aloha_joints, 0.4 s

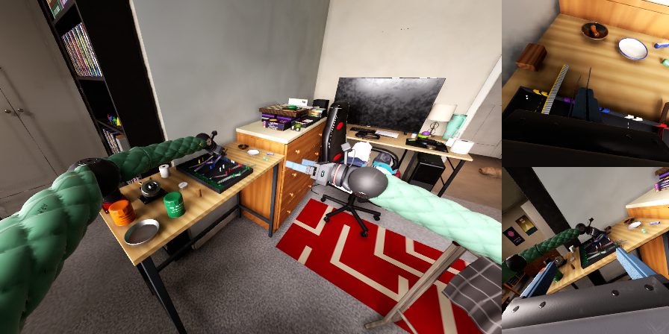R joints 27 71 -23 139 42 -25 -124, 652 -240 1064, 76 64 -7, 60 -74 -29, 110. L joints 89 19 -96 52 -83 34 -11, 1168 51 885, 61 -44 -65, -64 -77 -8, 2. Torso joints 552. Camera 153 -14 1338, 87 -10 -48, -12 -99 0
[1.545, 0.330, -1.684, 0.904, -1.448, 0.596, -0.198, 0.02, 0.473, 1.247, -0.400, 2.432, 0.741, -0.443, -2.172, 1.00, 0.552]

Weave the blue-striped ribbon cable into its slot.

[1.494, 0.295, -1.533, 0.819, -1.240, 0.822, -0.588, 0.05, 0.474, 1.247, -0.401, 2.431, 0.742, -0.442, -2.172, 1.00, 0.552]
